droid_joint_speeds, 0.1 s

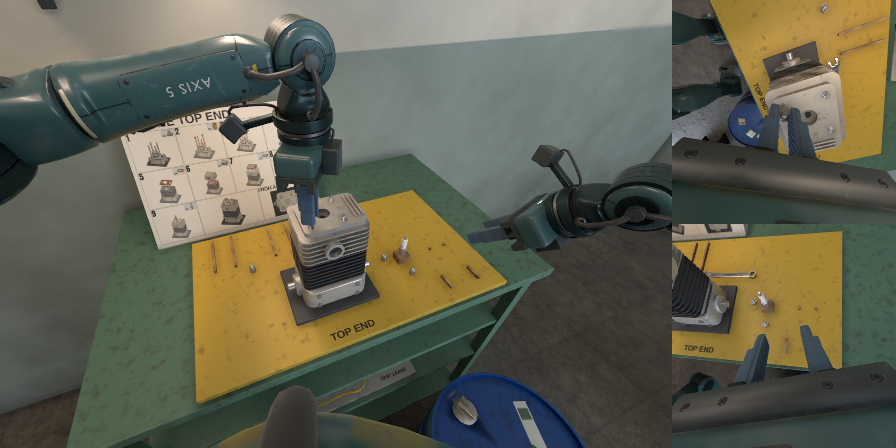R joints 76 89 -81 124 -98 44 7, 450 -315 169, 58 33 -74, 50 -87 0, 40. L joints 100 11 -85 85 -81 98 149, 450 -13 242, 0 1 -100, 96 -28 0, 12. Torso joints 377. Base. Head -7 41. Camera 113 -10 512, 75 -9 -66, -12 -99 0

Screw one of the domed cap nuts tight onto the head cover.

[0.00, 0.00, 0.00, 0.00, 0.00, 0.00, 0.00, 0.64, -0.04, 0.00, -0.03, 0.01, -0.04, -0.05, 0.00, 0.94, 0.000, 0.000, 0.000, 0.00, 0.00, 0.00]
